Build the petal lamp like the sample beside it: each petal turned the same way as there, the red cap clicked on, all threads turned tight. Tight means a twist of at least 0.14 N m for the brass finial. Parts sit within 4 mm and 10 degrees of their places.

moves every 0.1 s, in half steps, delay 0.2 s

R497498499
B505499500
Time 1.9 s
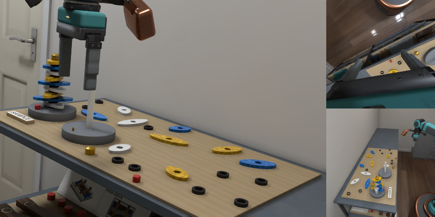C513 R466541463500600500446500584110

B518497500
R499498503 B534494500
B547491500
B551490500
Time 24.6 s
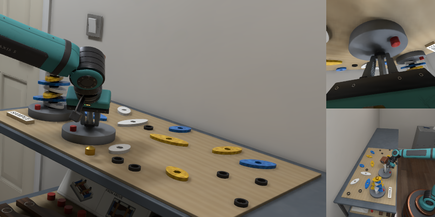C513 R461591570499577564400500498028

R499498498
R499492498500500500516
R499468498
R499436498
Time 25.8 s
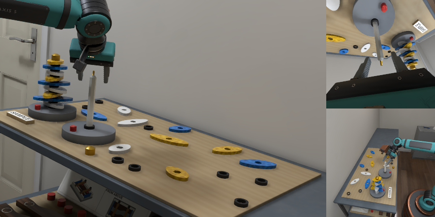C513 R461553571498577564400500497058

R523516618502488499500
R525544624502490499500
R524558620
R523564618501496502500
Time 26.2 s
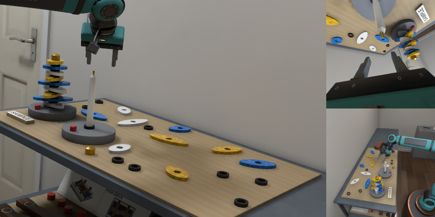C513 R465552589494577564400500490058

R525568617501496502500
R523568618
R525566617502496499500
R525564617
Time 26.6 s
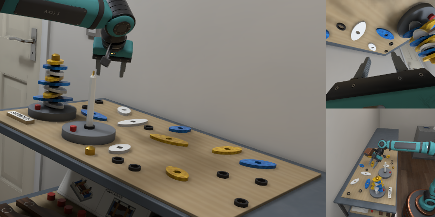C513 R469563610491577563401499487058

R525566617502496499500
R525564617
R524564615502496499500
R523562614
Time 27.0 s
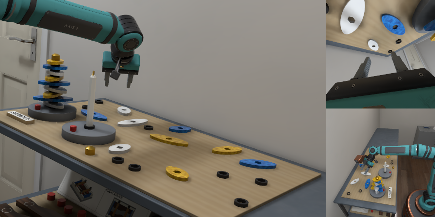C513 R474574628491577563401500486058

R519554597
R516542577503498501500
R509522544
R505508518
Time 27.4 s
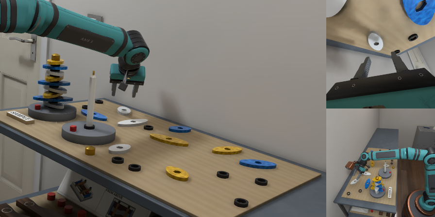C513 R478585647490577563401500484058

R499498503500500500500
hold
hold
R500528496
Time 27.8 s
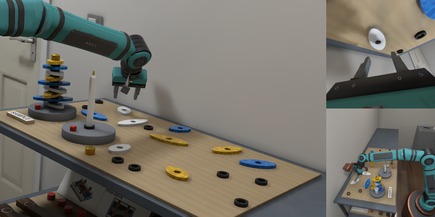C513 R479587652489577563401500483058

R498556494
R498570494
R500560496
hold
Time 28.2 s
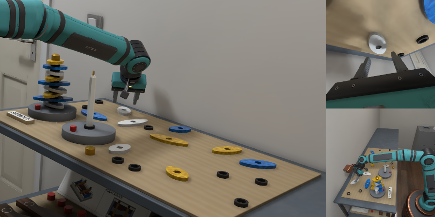C513 R479595651489577563401500483058

hold
R501500497500500500476
hold
hold
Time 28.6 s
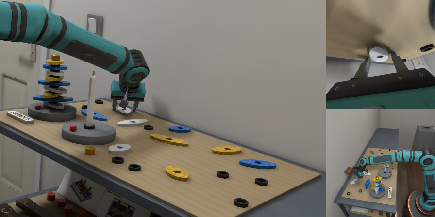C513 R479599651489576564401500483053

R499500498
R498496497
R498474494
R495446484500496500500
R489418460500490500500
R483406433500484500500
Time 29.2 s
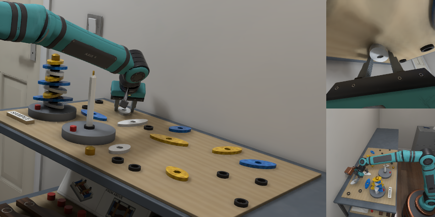C513 R479597651489577563401500483045

R479406411500480500500
R478410403500478500500
R477412401500476500500
R476414399500476500500
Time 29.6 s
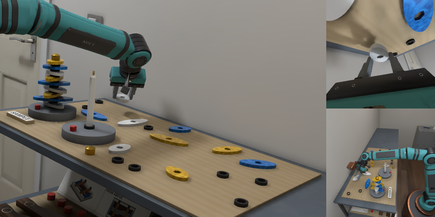C513 R476584642485577562403500476045

R476414399498476501500
R476414399498476501500
R476414399498476501500
R476414399500476500500
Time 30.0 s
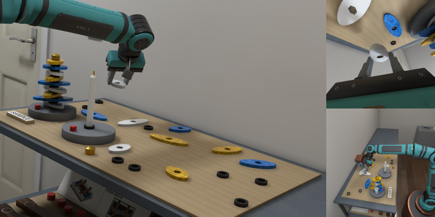C513 R472569624476576560407501462045

R476414399500476500500
R476416399500476500500
R476414399498476501500
R475416397498476501500
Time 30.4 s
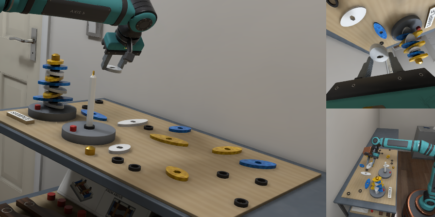C513 R467552605467576555415501448045

R475422395498476501500
R473438391498474501500
R474484393498474501500
R477530401498476501500
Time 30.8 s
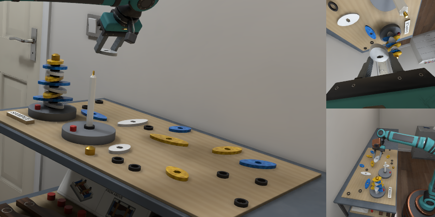C513 R463538587459576550423501436045

R482570424498484501500
R488586451498490501500
R494582475
R496566490
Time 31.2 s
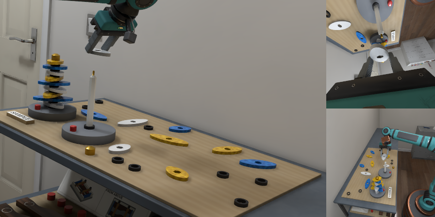C513 R459543571453576544432500427045

R499538498499498498500
hold
hold
hold
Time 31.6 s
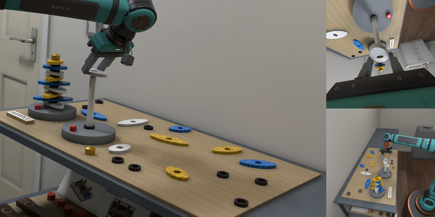C513 R459554569452576543433500426045

R497502499
R497506499
R497508499
R497506499
hold
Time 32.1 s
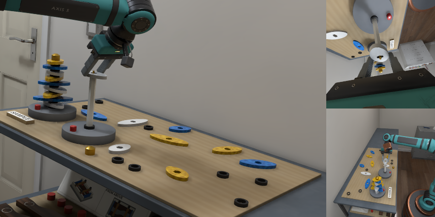C513 R459555569452577543433500426045

hold
hold
R499526498
R499554498
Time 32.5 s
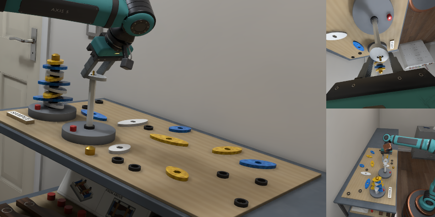C513 R459556569452577543433500426045

R499584498
R497594499
R497602499
R497602499
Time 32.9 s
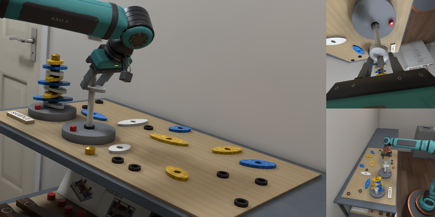C513 R459568569452577543433500426045

R499596498
R499582498
R499554498
R499528498500500500513
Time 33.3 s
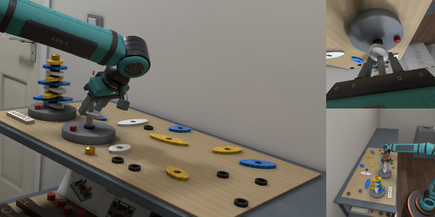C513 R459586569452577543433500426045

R499508498
hold
hold
R501494497
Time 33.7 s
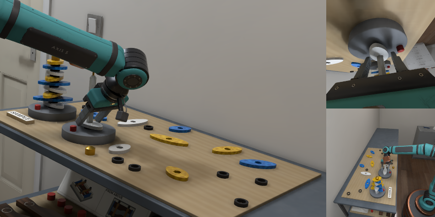C513 R459590569452577543433500426058

R513480487
R530462473
R552438459
R568422459500500500484
R577414484
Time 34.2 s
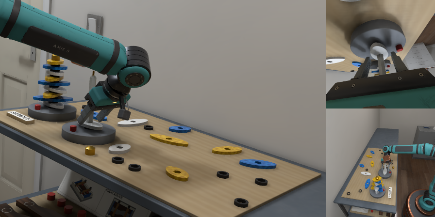C513 R462586567452577543433500426058

R578416519
R565428561
R545444590
R512470611
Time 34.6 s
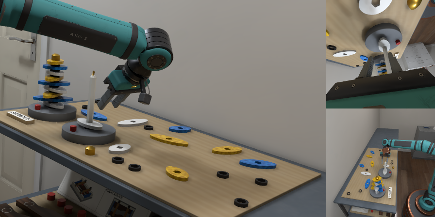C513 R474573564452577543433500426042

R481492619
R455514619
R444524617502502499500
R440530614
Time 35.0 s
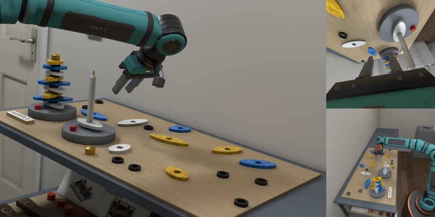C513 R479567581452577542433499426042

R439532613
R438534611
R438534611
R438532611
